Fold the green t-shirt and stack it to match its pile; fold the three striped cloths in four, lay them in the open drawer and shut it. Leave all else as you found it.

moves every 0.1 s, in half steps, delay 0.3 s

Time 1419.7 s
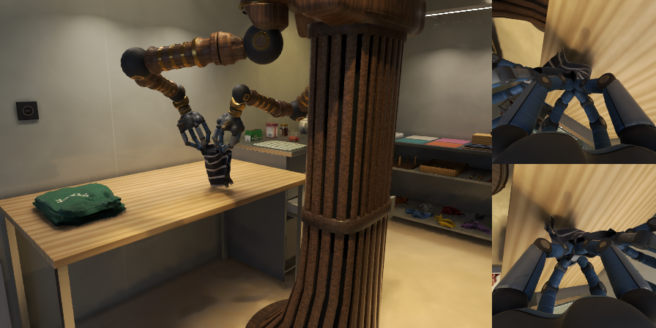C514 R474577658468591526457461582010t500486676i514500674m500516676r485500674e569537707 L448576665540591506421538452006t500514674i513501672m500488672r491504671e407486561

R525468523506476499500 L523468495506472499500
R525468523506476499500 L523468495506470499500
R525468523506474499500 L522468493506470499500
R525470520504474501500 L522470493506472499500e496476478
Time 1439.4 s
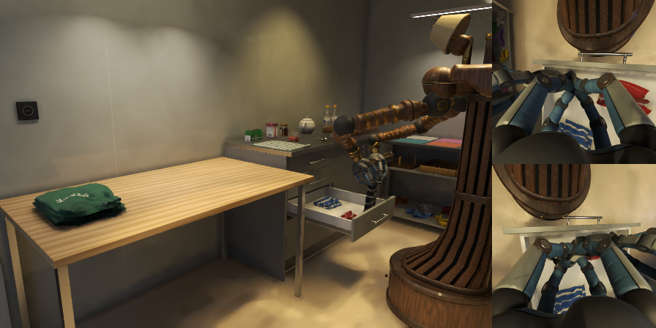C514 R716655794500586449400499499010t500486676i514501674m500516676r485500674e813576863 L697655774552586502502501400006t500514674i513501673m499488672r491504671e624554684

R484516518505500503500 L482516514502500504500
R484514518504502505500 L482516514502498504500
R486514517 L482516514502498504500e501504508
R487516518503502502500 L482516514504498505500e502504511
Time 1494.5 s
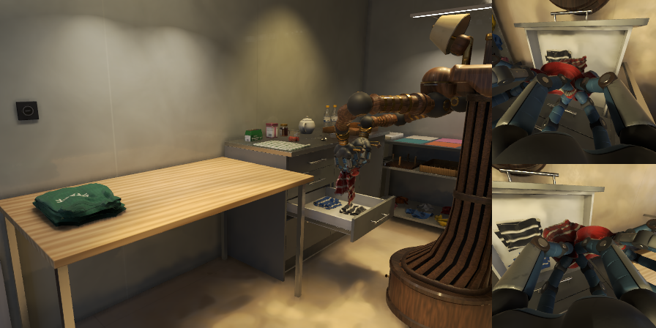C514 R672627774474593473404473502009t500485674i514498673m501513672r487498672e771561859 L653627754526593527505527404009t500516675i513502672m500488672r487502672e627525638

hold
hold
hold
hold
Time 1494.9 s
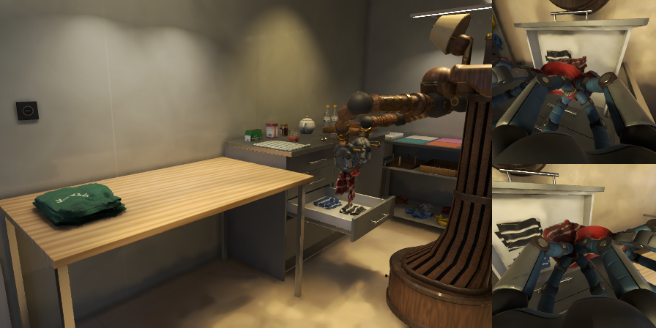C514 R672627774474593473404473502009t500485674i514498673m501513672r487498672e771561859 L653627754526593527505527404009t500516675i513502672m500488672r487502672e627525638

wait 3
R504492501e498494499 L503492500e499496504
R504480501e498482499 L503480500e499484504
R502466501e498470499 L503466500e498472503
R503456500e498462499 L503456500e499464502
R503450500e498458499 L501448498e499460502
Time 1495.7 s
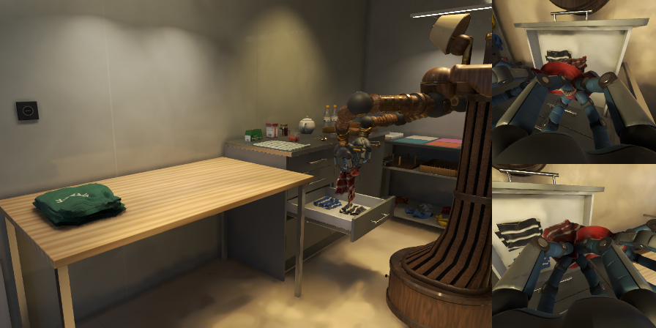C514 R672626774474593473404473502009t500485674i514498673m501513672r487498672e771560859 L653627754526593527506527404009t500516675i513502672m500488672r487502672e627524638

R503452500e498458499 L501450498e499460502
R503454500e498458499 L503454500e498462503
R504454501e498458499 L503456500e498462503
R504456501e500458500 L503456500e499462504
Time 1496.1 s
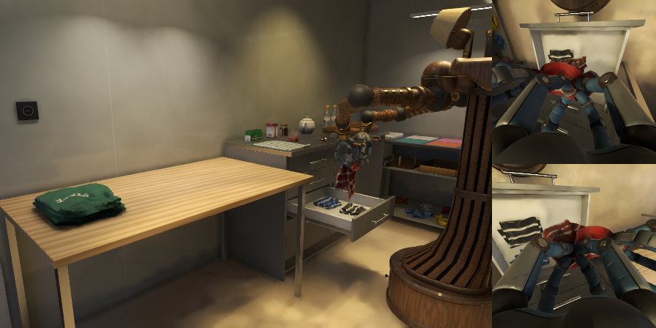C514 R672617774474593473404473502009t500485674i514498673m501513672r487498672e771552859 L653617754526593527505527404009t500516675i513502672m500488672r487502672e628515637

R502458501e498460499 L503458500e499462504
R502460501e498462499 L503458500e499464504
R503460500e498462499 L503458500e498466503
R504460501e498462499 L503458500e498466503
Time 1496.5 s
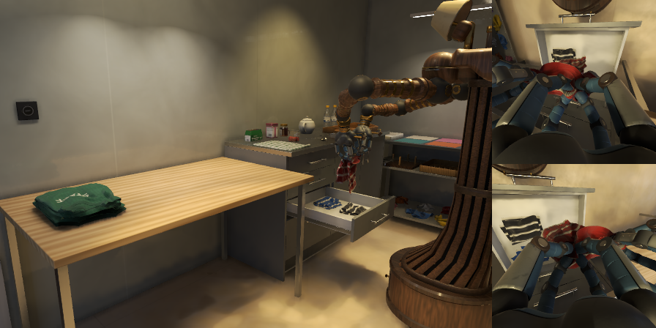C514 R672607774474593473404473502009t500485674i514498673m501513672r487498672e771542859 L653607754526593527505527404009t500516675i513502672m500488672r487502672e628506637

R504464501e501466498 L501464498e499468504
R503476500e500474497 L503478500e498476506
L502492501
hold
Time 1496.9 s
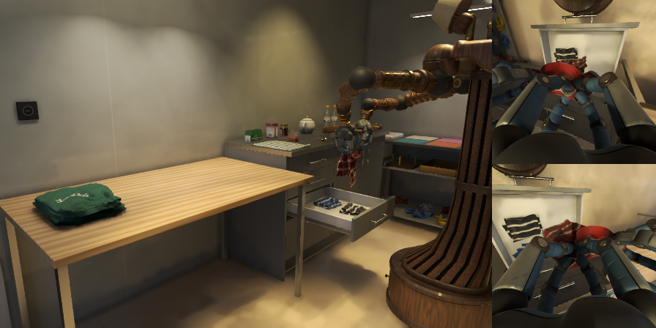C514 R672598774474593473404473502009t500485674i514498673m501513672r487498672e771533859 L653598754526593527505527404009t500516675i513502672m500488672r487502672e628497637

hold
hold
L504496498
R504500501 L504500498
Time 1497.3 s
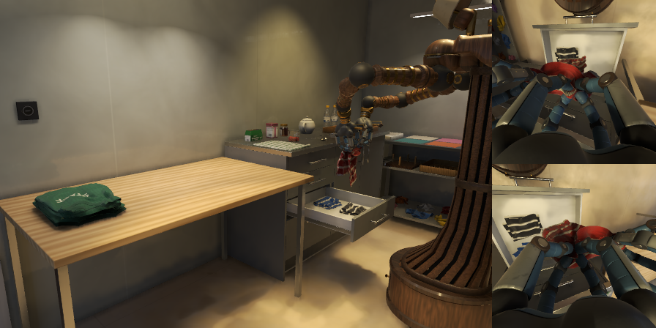C514 R672596773474593473404473502009t500485674i514498673m501513672r487498672e771530858 L653596754526593527506527404009t500516675i513502672m500488672r487502672e627493638

R503572502 L503572500
R502674501e515590469 L500672500e494616533
R500714500e517604458 L499712502e501638540
R503660500e513576465 L501660498e507604532
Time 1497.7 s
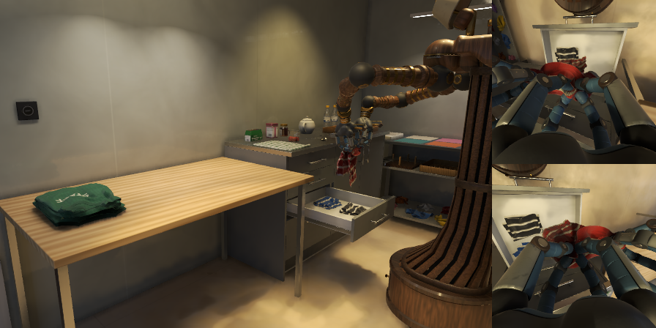C514 R672596774474593473404473502009t500485674i514498673m501513672r487498672e771530859 L653596754526593527505527404009t500516675i513502672m500488672r487502672e628493638

L505564496
R507418500e497464518 L505418496
R506304502e485408541 L504302498
R507300500e479402537 L504298498
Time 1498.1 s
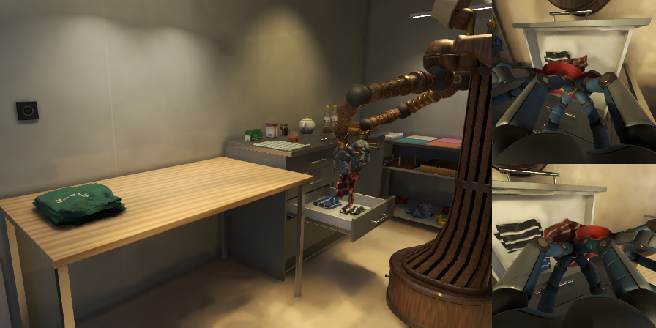C514 R671633774475593473403474502009t500485674i514498673m501513672r487498672e774548851 L653634755527592527506527404009t500516675i513502672m499488672r487502672e628518644

R504370498e482434519 L506370499
R497490500e494496498 L499490502
R496630502e509568477 L496630502
R500710500e516606460 L499712502e501644537
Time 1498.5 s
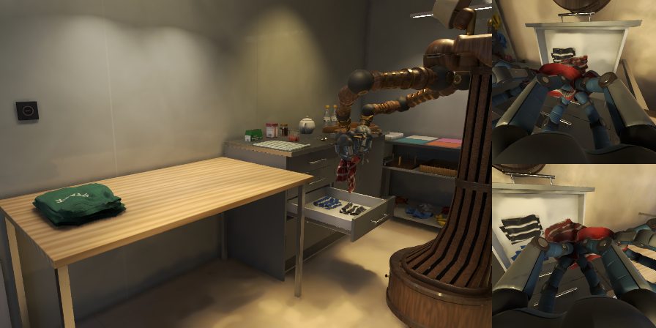C514 R673604774473593474404473502009t500485674i514498673m501513672r487498672e773534857 L654604754525593528506527404009t500516675i513502672m500488672r487502672e627498639

R503674500e515586462 L503674500e505618531
R508590499e509546477 L507588497
R508452499e499480509 L505450496
R506330499e486418537 L504328498
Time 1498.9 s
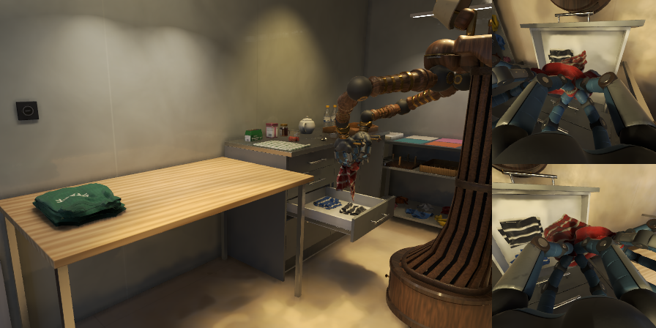C514 R672624774474593473403474502009t500485674i514498673m501513672r487498672e773544853 L653625754527592527505527404009t500516675i513502672m499488672r487502672e627512643

R504294501e479398539 L502292497
R506352499e481426523 L506350499
R500418500 L502416501
R497466500 L499466502
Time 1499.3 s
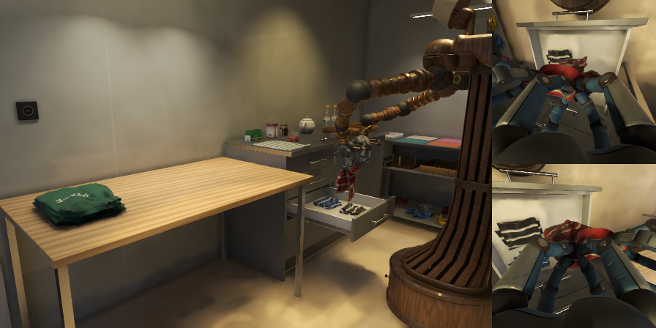C514 R672617774473593473404473502009t500485674i514498673m501513672r487498672e774541855 L653618754526593528506527404009t500516675i513502672m500488672r487502672e627507641

L500490500
R504498501
hold
hold
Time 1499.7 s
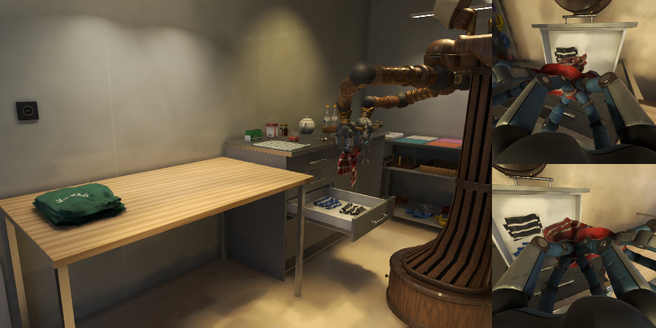C514 R672596774474593473404473502009t500485674i514498673m501513672r487498672e771530858 L653596754526593527505527404009t500516675i513502672m500488672r487502672e628493638

hold
hold
hold
hold
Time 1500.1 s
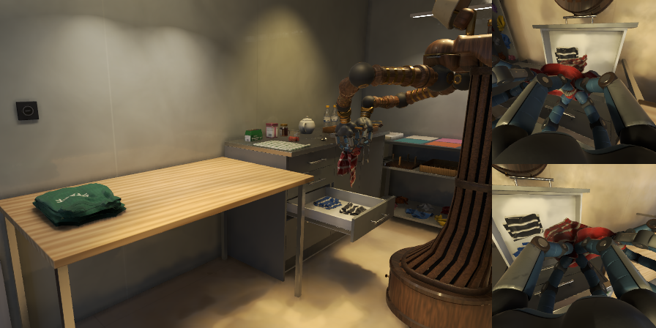C514 R672595774474593473404473502009t500485674i514498673m501513672r487498672e771530859 L653596754526593527505527404009t500516675i513502672m500488672r487502672e628493638

hold
hold
hold
hold
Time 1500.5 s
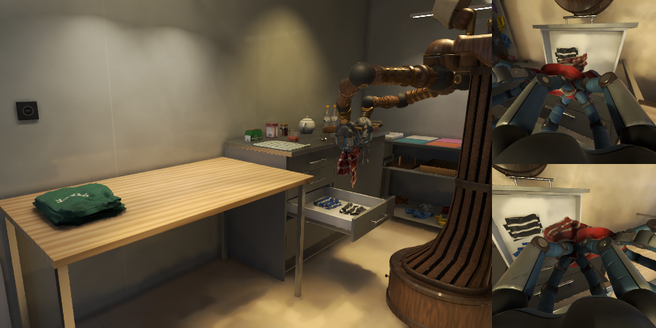C514 R672596774474593473404473502009t500485674i514498673m501513672r487498672e771530859 L653596754526593527506527404009t500516675i513502672m500488672r487502672e628493638

hold
hold
hold
hold
hold
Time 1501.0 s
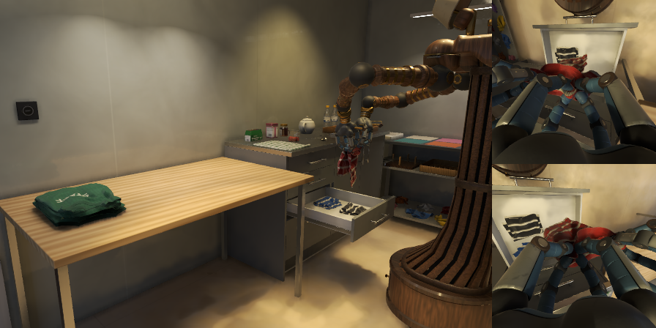C514 R672596774474593473404473502009t500485674i514498673m501513672r487498672e771530859 L653596754526593527505527404009t500516675i513502672m500488672r487502672e628493638

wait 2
R503496500 L503496500
R503490500e498492499 L503490500e498494506
R503478500e498480499 L503478500e498482506
R504464501e498468499 L503464500e499470504
R504452501e498460499 L503452500e499462502
R504446501e497454500 L503446500e499458502
R503454500e497458500 L503452500e498462503
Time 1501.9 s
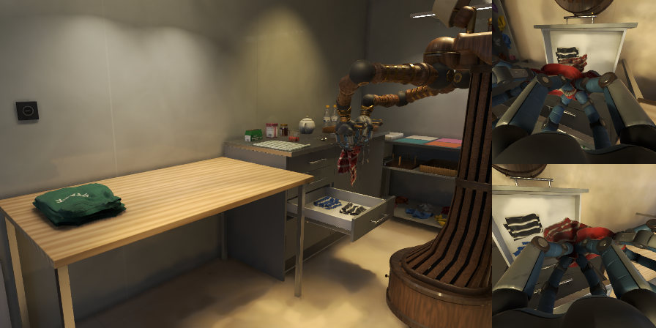C514 R672592774474593473404473502009t500485674i514498673m501513672r487498672e771527859 L653593754526593527505527404009t500516675i513502672m499488672r487502672e628491638

R503464500e498466499 L503462500e499468504
R502464501e500468497 L503464500e498470503
R502458501e498462499 L503458500e498466503
R504458501e498460499 L503458500e499464504
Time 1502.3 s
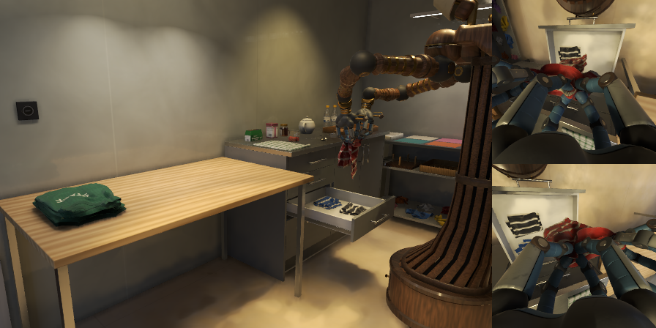C514 R672582774474593473404473502009t500485674i514498673m501513672r487498672e771518859 L653582754526593527505527404009t500516675i513502672m500488672r487502672e628481637

R506462499e498464499 L503460500e498466506
R503464500e498466499 L503462500e499468504
R503464500e498466499 L503464500e498470503
R504466501e500466497 L503468500e498472506
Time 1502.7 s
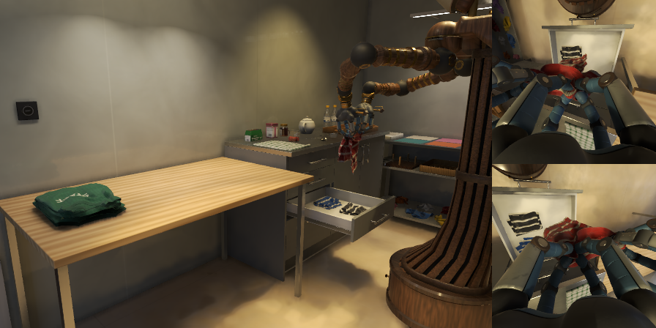C514 R672574774474593473404473502009t500485674i514498673m501513672r487498672e771509859 L653575754526593527505527404009t500516675i513502672m500488672r487502672e628472637

R504478501e501474498 L503478500e497476508
L503490500e498494506
Le499504502
hold
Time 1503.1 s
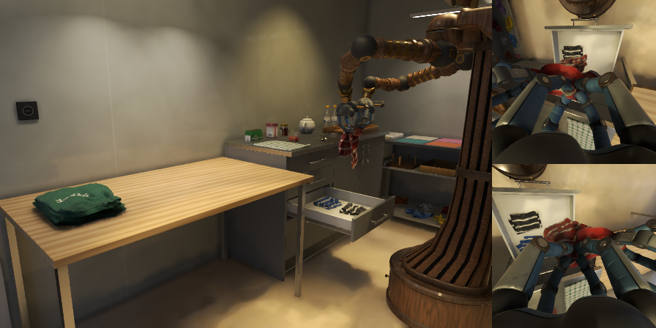C514 R672566774474593473404473502009t500485674i514498673m501513672r487498672e771501859 L653566754526593527506527404009t500516675i513502672m499488672r487502672e628465637

hold
R504496501
hold
B500502500
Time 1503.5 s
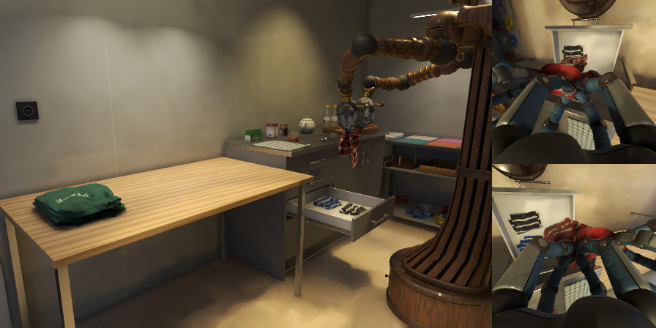C514 R672566774474593473404473502009t500485674i514498673m501513672r487498672e771499858 L653566754526593527506527404009t500516675i513502672m500488672r487502672e628463638

B500506500
B500511500
B499516500
B499522500
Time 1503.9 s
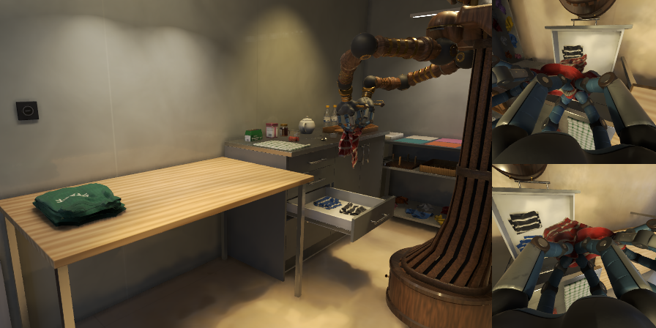C514 R672565773474593473404473502009t500485674i514498673m501513672r487498672e771499858 L653566754526593527505527404009t500516675i513502672m500488672r487502672e627463637

B499527500
B499532500
B498536500
B498540500
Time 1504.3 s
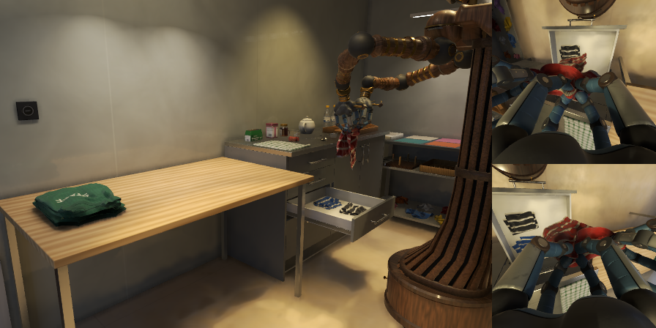C514 R666565767474593473404473502009t500485674i514498673m501513672r487498672e766499853 L648566748526593527505527404009t500516675i513502672m500488672r487502672e623463632

B498544501
B498547501
B498550500
B498553500
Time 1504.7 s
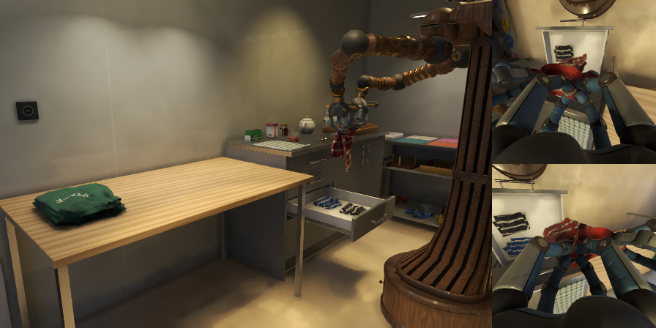C514 R655565755474593473404473502009t500485674i514498673m501513672r487498672e756499841 L636566735526593527506527404009t500516675i513502672m500488672r487502672e612463620

B498556500
B498558501
B497559501
R503498500 B497559500
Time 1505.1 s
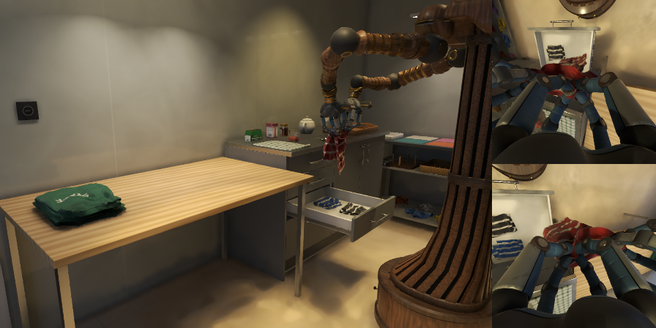C514 R639565737474593473404473502009t500485674i514498673m501513672r487498672e741499825 L621566718526593527506527404009t500516675i513502672m500488672r487502672e597463603

B498560500
B498560500
B497559500
B497558501
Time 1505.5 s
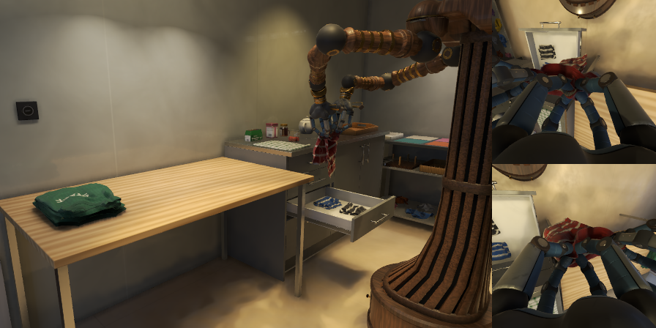C514 R621565717474593473404473502009t500485674i514498673m501513672r487498672e723499805 L603566698526593527506527404009t500516675i513502672m500488672r487502672e580463584

B498556501
B498554500
B498552500
B498549500
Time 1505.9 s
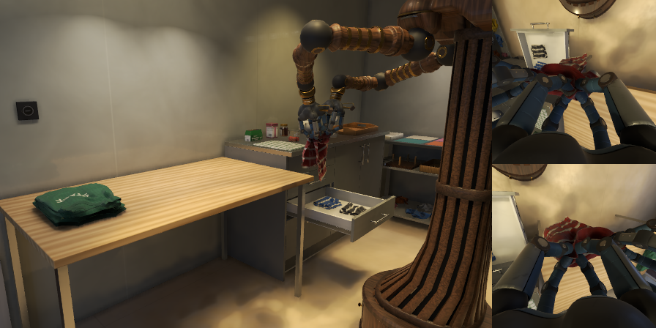C514 R604565697474593473404473502009t500485674i514498673m501513672r487498672e705499785 L585566678526593527506527404009t500516675i513502672m500488672r487502672e562463564

B498545500
B498542501
B498538501
B499533500
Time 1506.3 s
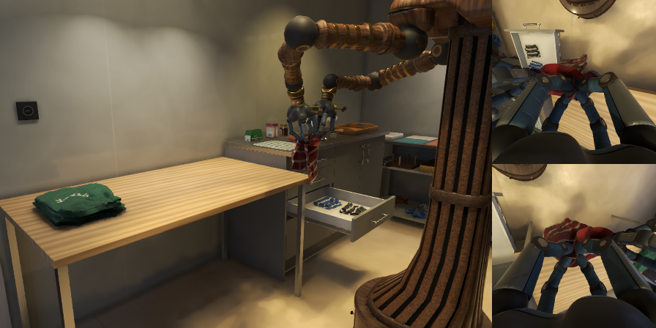C514 R588565680474593473404473502009t500485674i514498673m501513672r487498672e689499768 L570566661526593527506527404009t500516675i513502672m500488672r487502672e546463546

B499528500
B499524500
B499519500
B500513500
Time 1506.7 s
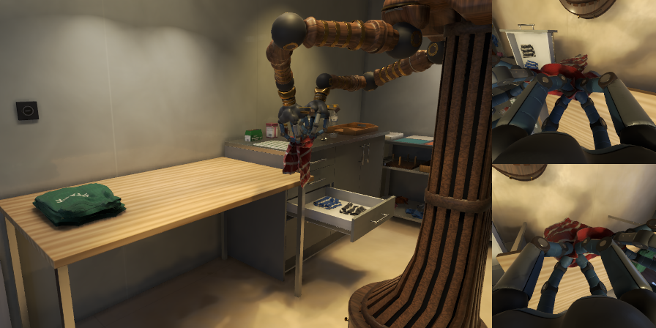C514 R578565668474593473404473502009t500485674i514498673m501513672r487498672e678499755 L559566648526593528506527404009t500516675i513502672m500488672r487502672e535463533

B500507500
B500503500
B502504500
B505510500
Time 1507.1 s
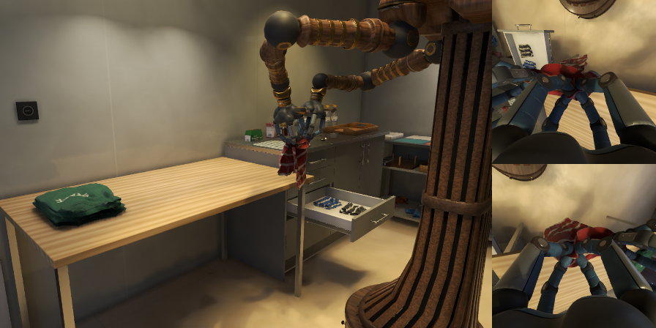C514 R573565663474593473404473502009t500485674i514498673m501513672r487498672e672499749 L554566643526593528506527404009t500516675i513502672m500488672r487502672e529463527

B509517499
B513524499
B517530500
B520536500
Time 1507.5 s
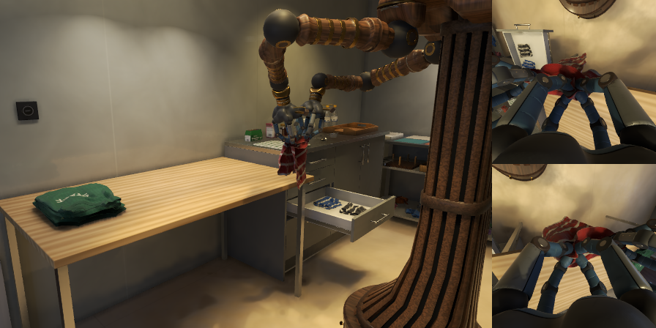C514 R570565662473593473404473502009t500485674i514498673m501513672r487498672e669499747 L552565642526593527506527404009t500516675i513502672m500488672r487502672e527463526

B522540499
B524544498
B527548498
B529552499
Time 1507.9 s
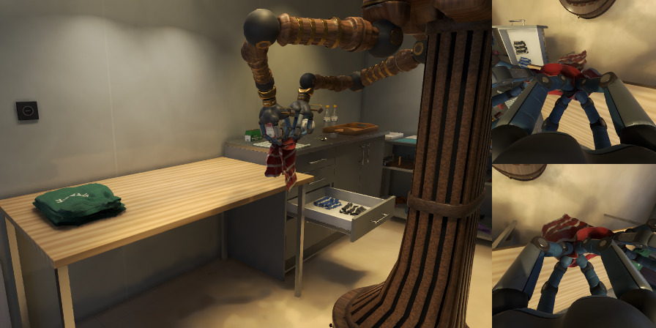C514 R554565657474593473404473502009t500485674i514498673m501513672r487498672e655499743 L535566637526593527506527404009t500516675i513502672m500488672r487502672e512463521

B530555499
B531557499
B532558499
B532558499
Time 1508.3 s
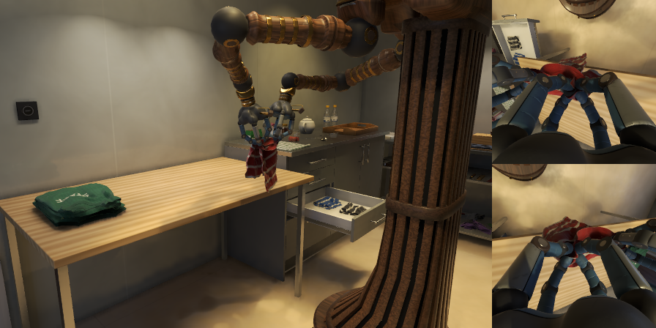C514 R534565651474593473404473502009t500485674i514498673m501513672r487498672e632499736 L515566632526593527505527404009t500516675i513502672m500488672r487502672e489463515

B532557498
B531556498
B530554499
B529552499
